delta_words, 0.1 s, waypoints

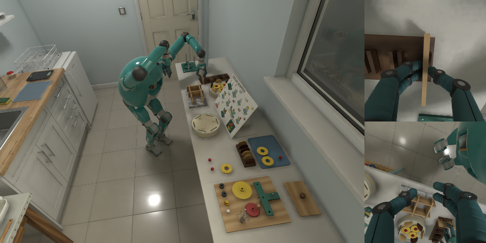R -174 828 1441, -1 100 0, -50 -1 87, 30, tips 0 -24 146, 12 23 147, -12 22 146. L 109 1059 1763, 0 100 1, -98 1 -20, 8, tips 0 12 146, 12 -12 147, -12 -14 146. Base. Camera 1110, -5 68 73, 100 7 0

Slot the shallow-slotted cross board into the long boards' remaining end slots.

R right 0 tipaway 0 close 1i500500500m500499500 L right 0 tipaway 0 close 8t500495500i500506500m500505500 B500500500
